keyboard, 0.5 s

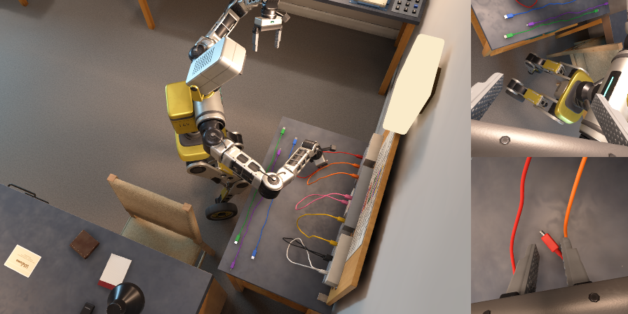R 283 1769 806, 41 90 12, 28 0 -96, 28. L 25 1358 1159, -12 82 -56, -77 -43 -47, 110. Base. Camera 1823, -7 90 43, 100 8 0

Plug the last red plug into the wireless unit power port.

R> d3 f35 w1 i3 q8 l9
